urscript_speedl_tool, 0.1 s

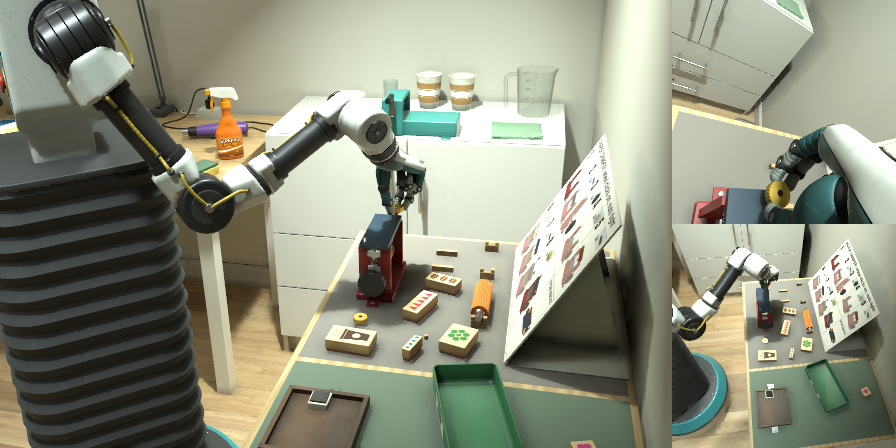R 94 586 1350, 0 100 0, 66 0 75, 18, tips 16 31 124, 24 64 125, 6 64 125, -10 42 56, -22 42 51. Base. Camera 728, -2 42 91, 100 4 0

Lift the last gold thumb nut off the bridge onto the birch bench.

speedl(in_tool([-0.002, 0.003, -0.040, 0.00, 0.01, 0.09]), a=5)
rq_move(247)
set_thumb([0.000, 0.000, 0.000])
set_index([0.000, 0.000, 0.000])
set_middle([0.000, 0.000, 0.000])
set_ring([0.000, 0.000, 0.000])
set_little([0.000, 0.000, 0.000])
set_base([0.000, 0.000, 0.00])
